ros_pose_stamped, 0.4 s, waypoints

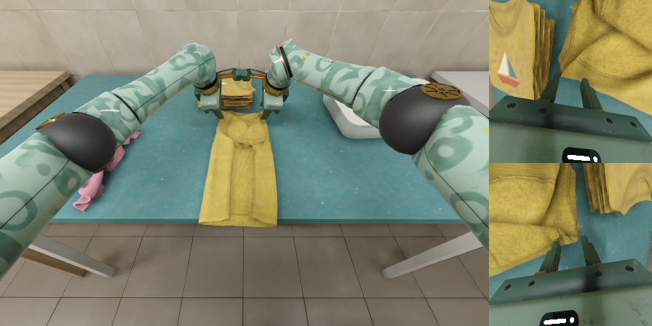R 780 -65 53, 44 14 -89, 90 -1 44, 39. L 781 80 55, 44 -14 -89, -90 0 -44, 40. Base. Head 0 49. Camera 226 0 417, 66 0 -75, 0 -100 0
right_pose: {position: {x: 0.7803, y: -0.0652, z: 0.0532}, orientation: {x: 0.678, y: 0.697, z: 0.209, w: 0.109}}
right_gripper: {position: 0.0392}
left_pose: {position: {x: 0.7807, y: 0.0801, z: 0.0553}, orientation: {x: -0.677, y: 0.697, z: -0.211, w: 0.112}}
left_gripper: {position: 0.0397}
base: {forward: 0.0000, left: 0.0000, turn_left: 0.000}
head: {pan: -0.001, tilt: 0.851}

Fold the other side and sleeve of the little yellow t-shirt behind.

right_pose: {position: {x: 0.7641, y: -0.0943, z: 0.1194}, orientation: {x: 0.678, y: 0.696, z: 0.209, w: 0.109}}
right_gripper: {position: 0.0422}
left_pose: {position: {x: 0.7633, y: 0.1057, z: 0.1221}, orientation: {x: -0.678, y: 0.696, z: -0.210, w: 0.110}}
left_gripper: {position: 0.0427}
base: {forward: 0.0002, left: 0.0000, turn_left: 0.000}
head: {pan: -0.002, tilt: 0.851}
